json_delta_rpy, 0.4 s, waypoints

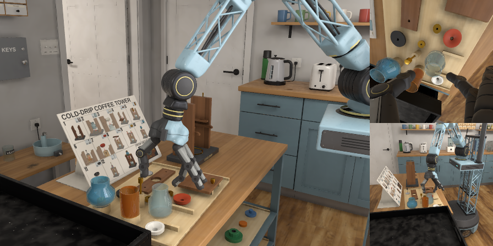R 574 487 933, 12 17 -98, -96 -22 -15, 75, tips 0 -51 175, 30 124 158, 0 47 178, -30 125 157. Camera 105 1268 1358, 43 -86 -28, -89 -45 1

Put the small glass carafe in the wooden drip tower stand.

{"arm": {"position": {"x": -0.3, "y": 0.0, "z": -12.7}, "rotation": {"roll": -0.2, "pitch": 0.2, "yaw": 0.1}, "grip": 0.46, "thumb": {"thumb_x": 0.0, "thumb_y": 3.5, "thumb_z": 0.0}, "index": {"index_x": 0.0, "index_y": 1.0, "index_z": -1.0}, "middle": {"middle_x": 0.0, "middle_y": -3.5, "middle_z": 0.0}, "ring": {"ring_x": 0.0, "ring_y": -0.3, "ring_z": 0.2}}}
